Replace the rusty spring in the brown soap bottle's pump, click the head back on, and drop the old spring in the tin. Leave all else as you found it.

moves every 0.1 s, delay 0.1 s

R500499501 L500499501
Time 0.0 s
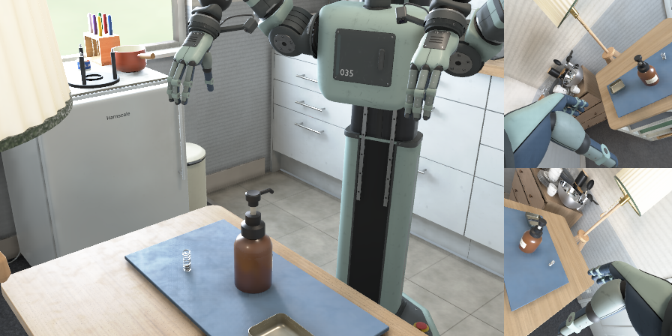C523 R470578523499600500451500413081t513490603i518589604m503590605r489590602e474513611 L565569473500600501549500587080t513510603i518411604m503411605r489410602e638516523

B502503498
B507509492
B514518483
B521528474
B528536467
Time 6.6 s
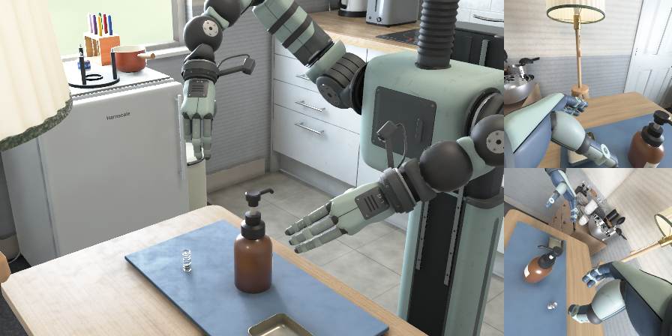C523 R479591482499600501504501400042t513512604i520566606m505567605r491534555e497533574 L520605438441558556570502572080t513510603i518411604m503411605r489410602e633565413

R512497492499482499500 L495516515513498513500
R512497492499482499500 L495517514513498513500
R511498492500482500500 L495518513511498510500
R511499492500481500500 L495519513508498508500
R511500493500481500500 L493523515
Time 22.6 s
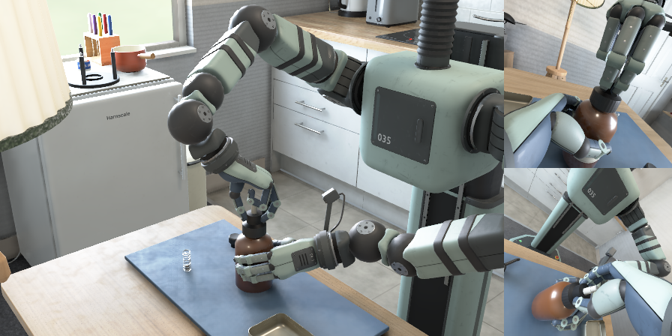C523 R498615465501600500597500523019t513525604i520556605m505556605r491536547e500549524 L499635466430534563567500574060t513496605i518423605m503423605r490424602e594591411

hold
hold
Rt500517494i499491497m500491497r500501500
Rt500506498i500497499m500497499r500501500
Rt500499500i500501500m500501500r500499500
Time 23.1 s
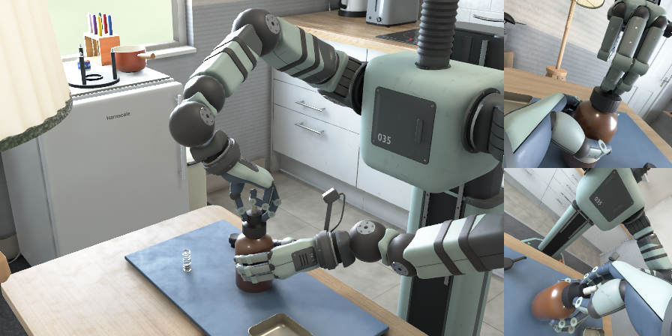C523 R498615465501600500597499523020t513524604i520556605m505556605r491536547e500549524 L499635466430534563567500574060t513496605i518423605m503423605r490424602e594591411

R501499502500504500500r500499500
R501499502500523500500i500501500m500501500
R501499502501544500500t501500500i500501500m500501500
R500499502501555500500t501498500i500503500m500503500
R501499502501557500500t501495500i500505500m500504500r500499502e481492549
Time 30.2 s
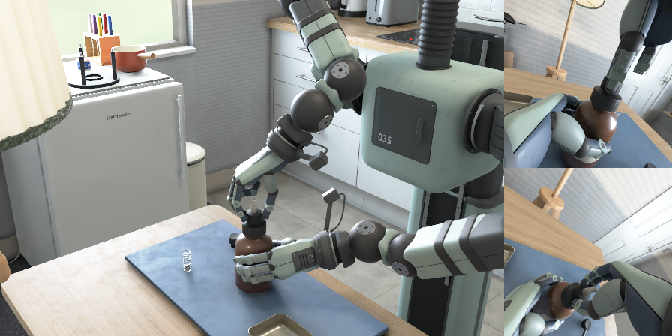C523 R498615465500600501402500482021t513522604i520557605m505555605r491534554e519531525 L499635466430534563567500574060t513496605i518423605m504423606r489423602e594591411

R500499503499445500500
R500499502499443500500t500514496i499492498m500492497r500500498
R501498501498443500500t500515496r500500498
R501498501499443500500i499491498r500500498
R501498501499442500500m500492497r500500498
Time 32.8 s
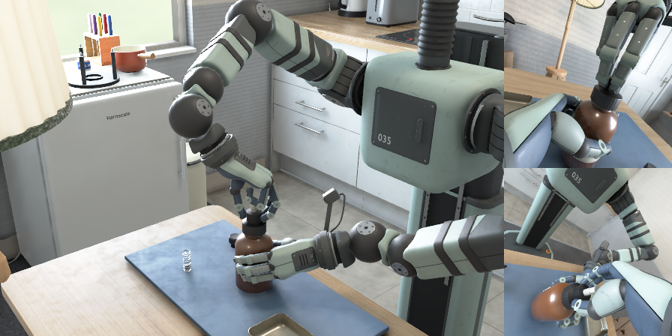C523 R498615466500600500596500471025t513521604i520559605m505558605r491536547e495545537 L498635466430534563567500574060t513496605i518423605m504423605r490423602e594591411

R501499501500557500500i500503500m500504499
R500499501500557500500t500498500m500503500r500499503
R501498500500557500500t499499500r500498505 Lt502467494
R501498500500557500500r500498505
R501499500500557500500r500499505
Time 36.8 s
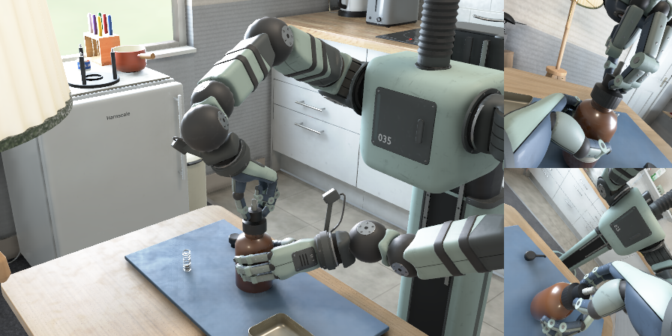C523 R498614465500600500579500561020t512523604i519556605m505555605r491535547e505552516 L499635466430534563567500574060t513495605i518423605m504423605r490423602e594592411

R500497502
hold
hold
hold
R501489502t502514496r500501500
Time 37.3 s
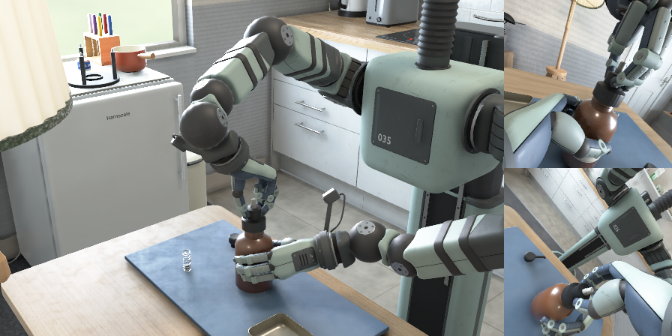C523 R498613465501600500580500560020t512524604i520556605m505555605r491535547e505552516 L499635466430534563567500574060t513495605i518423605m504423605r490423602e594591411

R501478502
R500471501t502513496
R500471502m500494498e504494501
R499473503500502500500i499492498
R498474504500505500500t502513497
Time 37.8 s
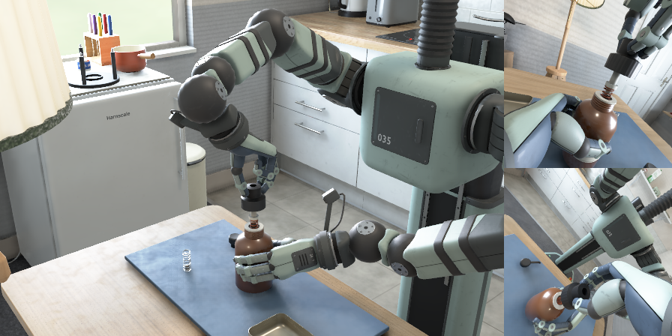C523 R498600466500600500580500559020t513523604i520556605m505555605r491536547e507548518 L499635466430534563567500574060t513495605i518423605m504423605r490423602e594592411

R492479509500510500500
R487485515500514500500
R484491520500516500500
R481494522500517500500
R479498524500518500500
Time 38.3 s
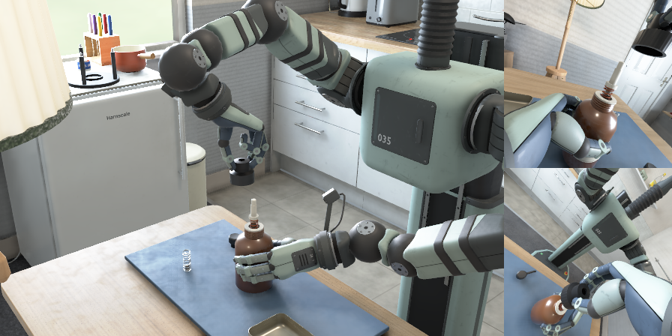C523 R491593473500600500592500538020t513523604i520556605m505555605r491536547e502543528 L499635466430534563567500574060t513495605i518423605m504423605r490423602e594592411

R477501526500519500500
R479506525501519500500
R482510521501518500500
R487517516500518500500
R490522512500518500500
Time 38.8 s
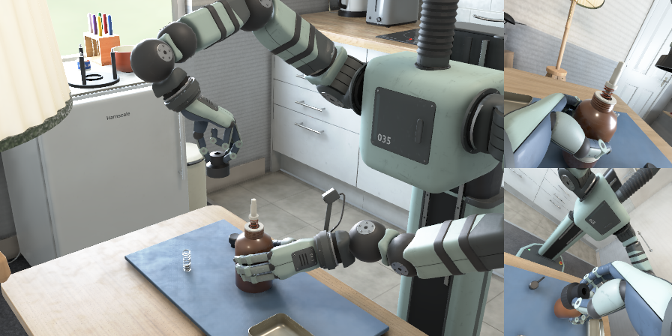C523 R481597484500600500600500505020t513523604i520556605m505555605r491536547e496540542 L499635466430534563567500574060t513495605i518423605m504423605r490423602e594592411

R494527508500519500500
R497531505500519500500
R500534502500518500500
R501536501500518500500t500513496m500495498
R502537501500518500500
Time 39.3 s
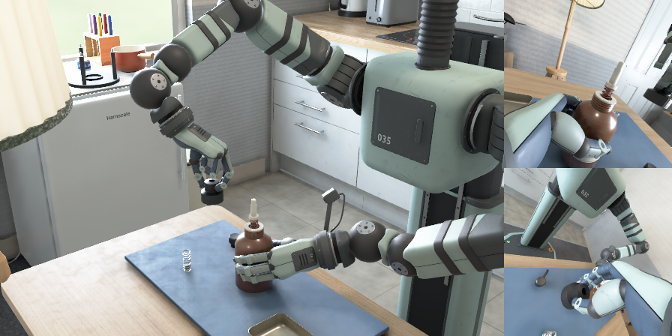C523 R479614486501600500596499472020t513523604i520556605m505555605r491536547e490543549 L499635466430534563567500574060t513495605i518423605m504423605r490423602e594592411

R502537501500519500500
R501537501500519500500e487517510
R501537501500518500500e487519510
R501533501500516501500e489517508
R501528500500514501500
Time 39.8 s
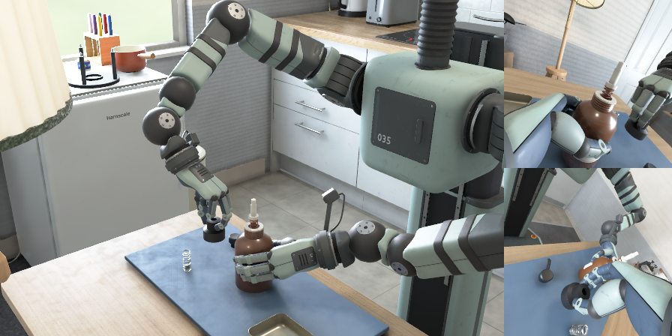C523 R479635486500600500580500440020t513523604i520556605m505555605r491536547e484551555 L498635466430534563567500574060t513495605i518423605m504423605r490423602e594591411

R501521500500511500500
R501515501500507500500
R501511501
R501509501
R501505500
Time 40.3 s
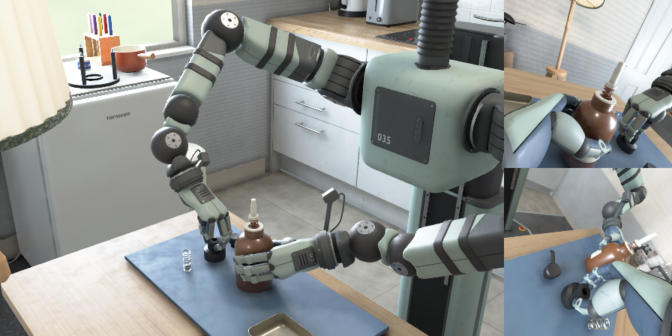C523 R479642486500600500575500434020t513523604i520556605m505555605r491536547e482555556 L498635466430534563567500574060t513495605i518423605m504423605r490423602e594591411

hold
hold
R501499501
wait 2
R500500500
Rt501508498i500495498m500497499
R501501501t500501500i500499500m500499500
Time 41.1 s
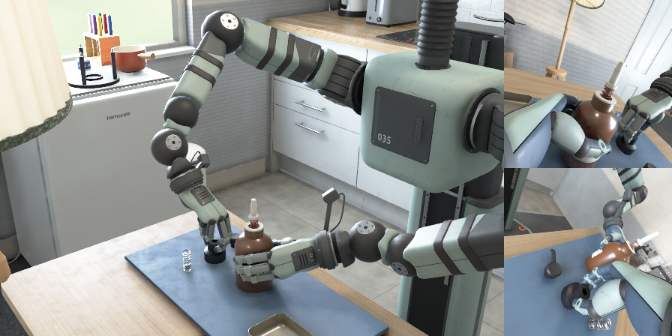C523 R479642486500600500575500434020t513523604i520556605m505555605r491536547e482555556 L498635466430534563567500574060t513495605i518423605m504423605r490423602e594591411

R501502501500501500500t500499500i500501500m500501500
hold
R501501501500500500500t500499500i500501500m500501500
Ri500501500m500501500
R501495501t500498500i500503500m500503500
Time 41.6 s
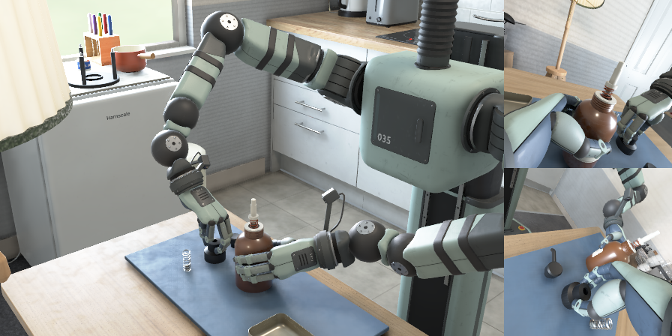C523 R479643486500600500574500433024t512521604i520558605m505557605r491536547e482556556 L498635466430534563567500574060t513495605i518423605m504423605r490423602e594591411

R501485500t500497500i500504500m500504500
R501473500500501500500r500499502
R501461500500502500500m500502500r500499504
R500454501500503500500r500499504
R500450501500503500500r500499505
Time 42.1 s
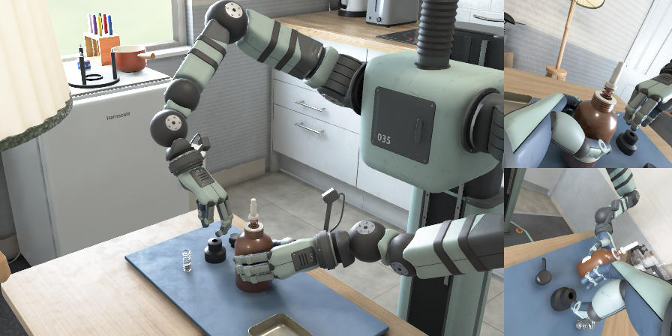C523 R479628486500600500573500431031t512518604i520562606m505561605r492535550e485548560 L498635466430534563567500574060t513495605i518423605m504423605r490423602e594591411

R502449500500503500500r500499504
R504448497500504500500r500499504
R508452492500504500500
R515461484500504500500
R523473476500504500500
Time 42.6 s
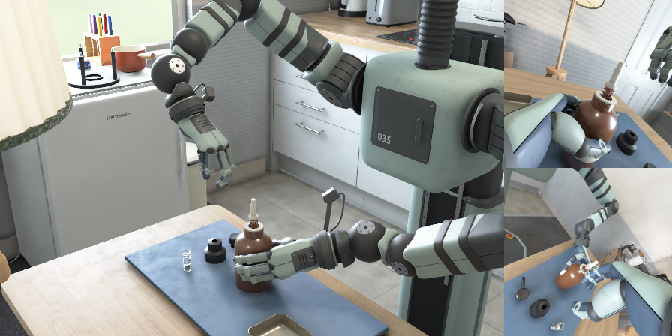C523 R483602481500600500567500426031t512518604i520562606m505561605r492534555e492538564 L498635466430534563567500574060t513495605i518423605m504423605r490423602e594591411

R531486469500504500500e503498483
R533497468500504500500
R530507471500504500500
R523514478500503500500
R514521487
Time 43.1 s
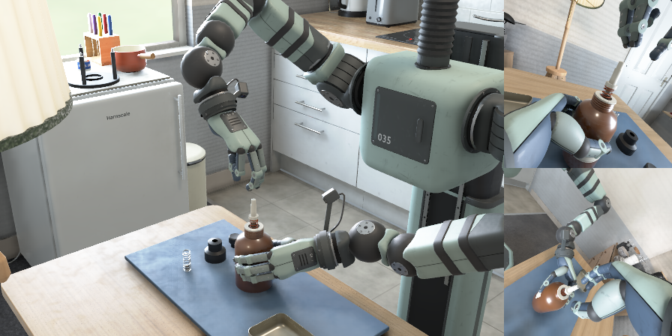C523 R497603467500600501563500422031t512518604i520562606m505561605r492534556e493538554 L499635466430534563567500574060t513495605i518423605m504423605r490423602e594591411

R506524495499501500500
R502526500
R501524501t500503500i500497500m500498500
R501522501t500505500i500494500m500495500
R501516501500500500500
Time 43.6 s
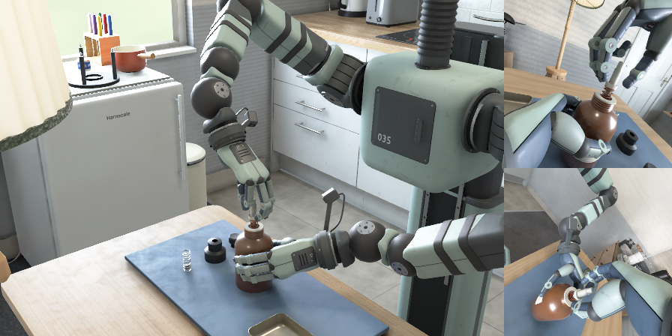C523 R498616466500600500562500421026t512520604i520559606m505559605r492534556e491542551 L498635466430534563567500574060t513495605i518423605m504423605r490423602e594591411

R501508501t500504500i500494500m500495500
Rt500504500i500494500m500495500
Ri500494500m500495500
Rt500504500i500494500m500495500
Rt500504500i500494500m500495500
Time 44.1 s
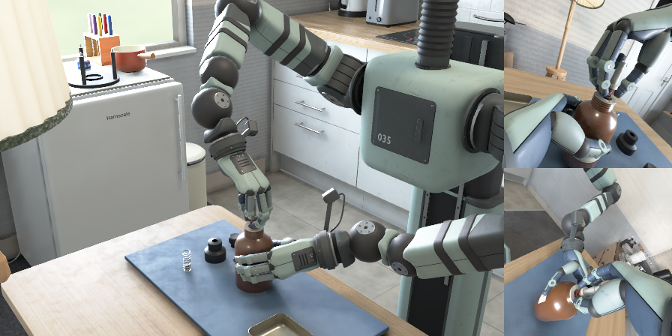C523 R498618466500600500562500422012t513526604i520550606m505551605r492534556e490543550 L498635466430534563567500574060t513495605i518423605m504423605r490423602e594591411

Rt500504500i500494500m500495500
Rt500501500m500499500
Rt500505498i499497498m500498498r500500499
Rt501510497i499497498m499496498r500500498
Rt501511497i499497498m499496498r500500497
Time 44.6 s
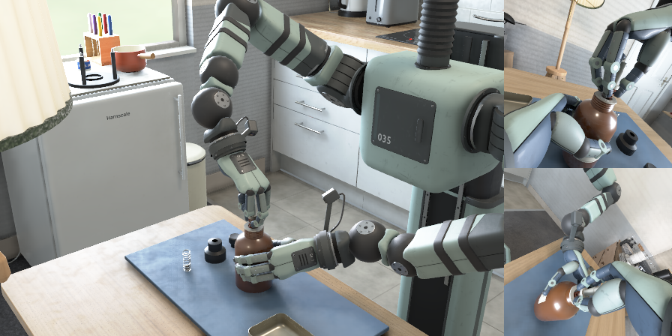C523 R498618466500600500562500422008t512527604i520546605m505549605r492534555e490543550 L498635466430534563567500574060t513495605i518423605m504423605r490423602e594591411

Rt501508498i499498499
Ri499497499r500500498
Rr500500498
Rr500500498
R501497501
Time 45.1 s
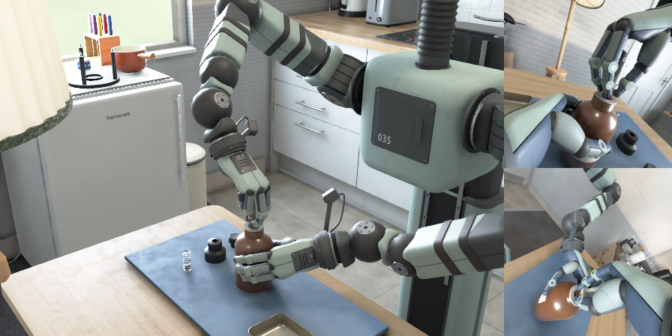C523 R498618466500600500562500422007t513528604i520546605m505549605r492534551e490543550 L498635466430534563567500574060t513495605i518423605m504423605r490423602e594591411

R500489501t500507498r500500498
R500481501
R501479501
R501483501r500501498
R500490501
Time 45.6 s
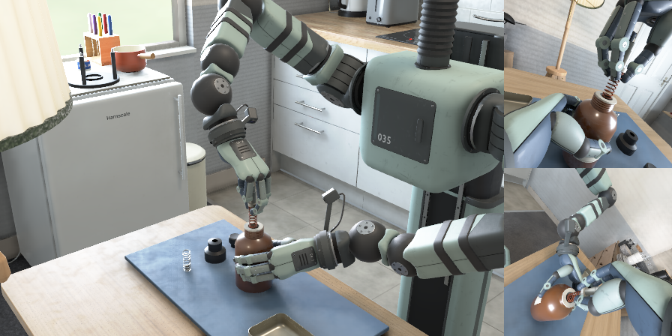C523 R498610466500600500562500421007t513528604i520546605m505549605r492534549e492540552 L499635466430534563567500574060t513495605i518423605m504423605r490423602e594591411

hold
hold
hold
R491500494
R480500486
R469501479500500501500
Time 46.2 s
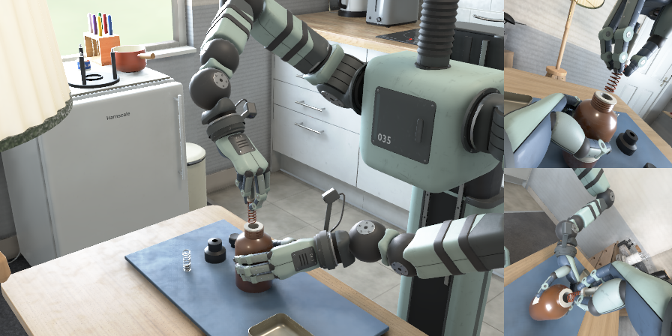C523 R495609464500600500562500421007t513528604i520546605m505549605r492535548e492541549 L499635466430534563567500574060t513495605i518423605m504423605r490423602e594591411

R463503475499500501500
R464512476499500502500
R471524481499500502500t499508497m500495497r500501499
R482537488t499510497i499496498m500494497
R492546495499501502500
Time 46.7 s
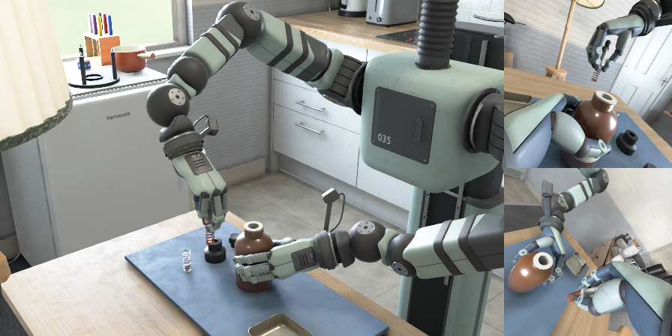C523 R478619452498600499562500422007t512528604i520546605m505549605r492536547e490553535 L499635466430534563567500574060t513495605i518423605m504423605r490423602e594591411

R498547499t500510497
R501542501499500501500
R501532501499500501500t501510497
R500522501
R501514502
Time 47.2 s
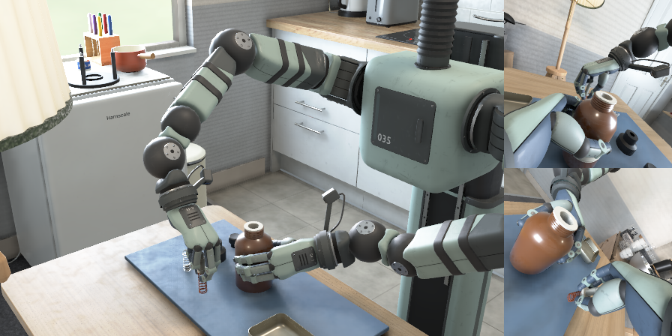C523 R477637451496600498562501421007t512528604i520546605m505549605r492536547e488562532 L498635466430534563567500574060t513495605i518423605m504423605r490423602e594591411

R501510502 Lt501467495i500515500m499510499r500506501
R501505501
hold
R500501501
Lr501505500
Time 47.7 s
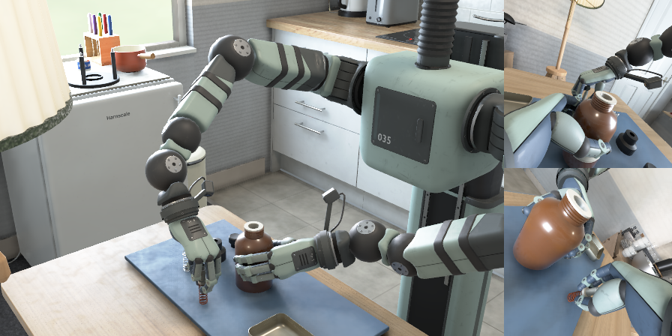C523 R477641451496600497562501421007t512528604i520546605m505549605r492536547e488564531 L499635466430534563567500574060t513495605i518423605m503423605r489423602e594591411

Rt500508498i500498500m500495498
Rt500503499i500499500m500498499
Rt500499500i500500499m500501500
Ri500501500
Rt500499500m500501500
Rt500499500i500502500m500501500
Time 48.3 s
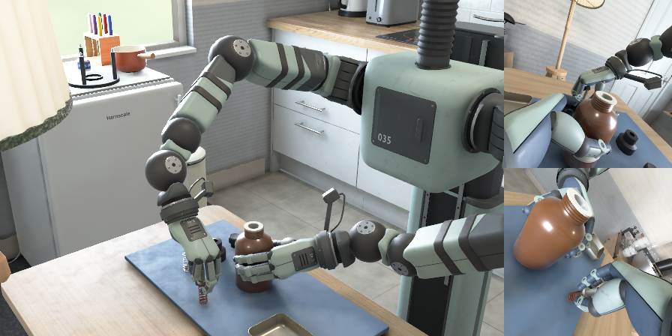C523 R477641451496600498562501421010t512527604i520547605m505551605r492536547e488564531 L499635466430534563567500574060t513495605i518423605m503423605r490423602e594591411

Rt500497500i500503500m500503500
Rt500494500i500509500m500507500r500499502
R501497501t501491500i500512500m500509500r500498505
R501487501t501494500i500510500r500498507
R501476501r500499505e500492505
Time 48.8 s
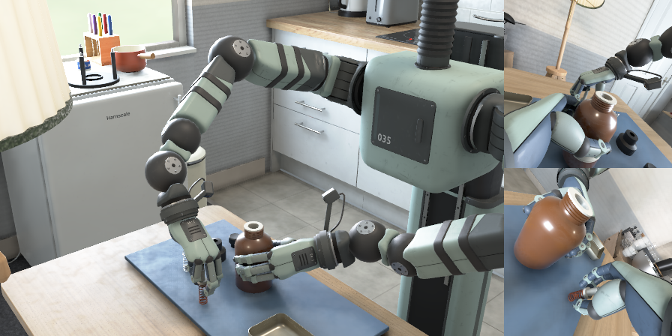C523 R477641451496600498562501421026t512519604i520557605m505559605r492534550e488563532 L499635466430534563567500574060t513495605i518423605m503423605r490423602e594591411

R500469501r500500504
R500468503
R497472510
R493479519500500499500
R486489532501500498500
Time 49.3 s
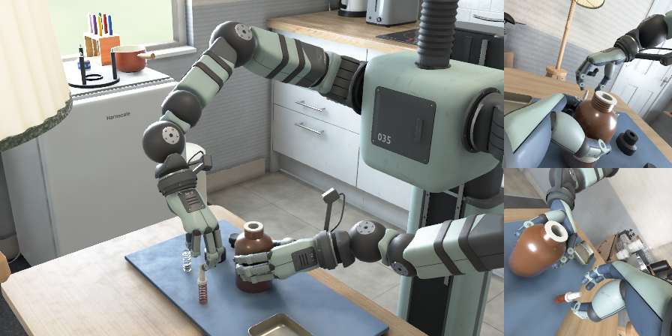C523 R476626454496600498562501421031t513518604i520560605m505561605r492534555e488555537 L499635466430534563567500574060t513495605i518423605m503422605r490423602e594591411

R483496541
R482501542501500499500
R484504538501500499500
R489512528501500498500i500501500
R493518518 Lm501511499r500505500
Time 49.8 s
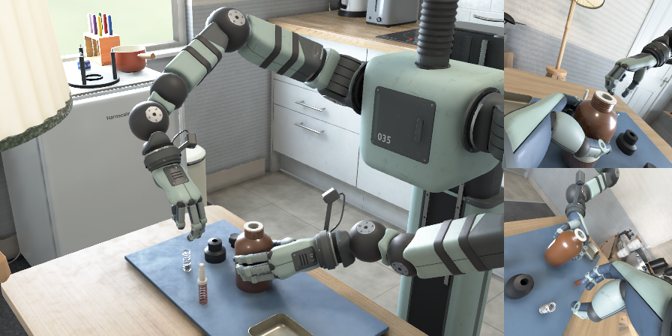C523 R467627474499600499562500421031t513518604i520561605m505561605r492534555e484553551 L499635466430534563567500574060t513495605i518423605m503422605r490423602e594591411

R497521510
R499518504
R501511501
hold
hold
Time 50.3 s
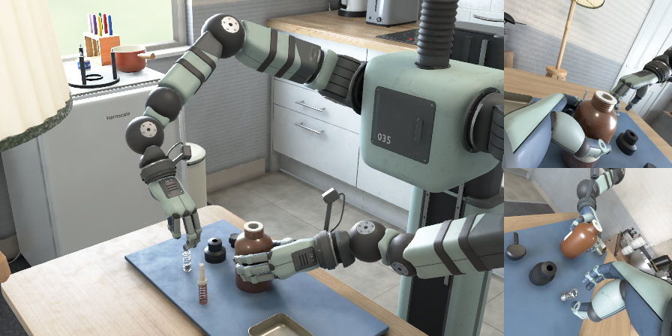C523 R466634476500600500562500421031t513518604i520561605m505561605r492534555e483556551 L499635466430534563567500574060t513495605i518423605m504422605r490423602e594591411

hold
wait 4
R503507500501500499500i500501500
R504515499t500505499i500499500m500498499
R504517500t500501500i500499500m501499500
R502512501t500504500i500496500m501496500
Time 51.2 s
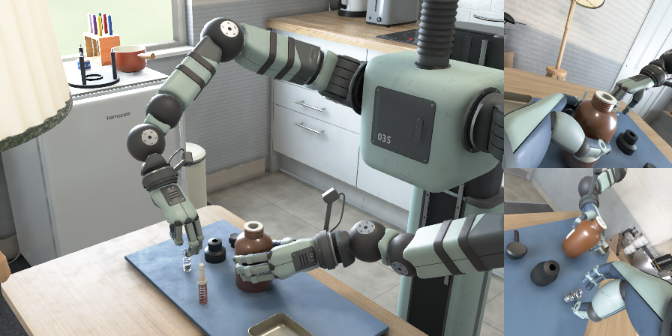C523 R467639476501600501562500421028t513520604i520561605m505560605r492534555e482559549 L498635466430534563567500574060t513495605i518423605m504422605r490423602e594591411

R501507501
Rt500503500i500496500m500496500
Rt500503500i500496500m500496500
Rt500503500i500496500m500496500
Rt500503500i500496500m500496500
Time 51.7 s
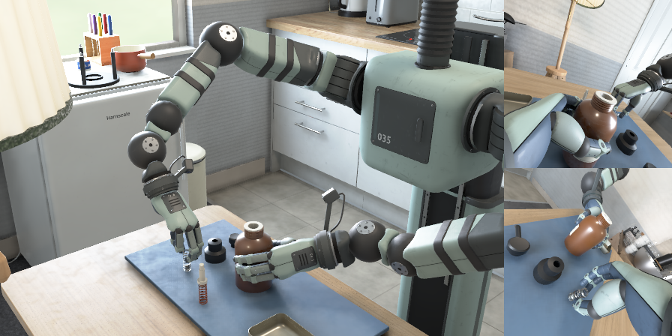C523 R467641476501600500562500421018t513524604i520555605m506554605r492534555e482560549 L499635466430534563567500574060t513495605i518423605m504422605r490423602e594591411

Rt500503500i500496500m500496500
Rt500503500i500496500m500496500
Rt500503500i500496500m500496500
Rt500504500i500496500 Lt502468494i498516499
Rt500499500i500496500m500501500
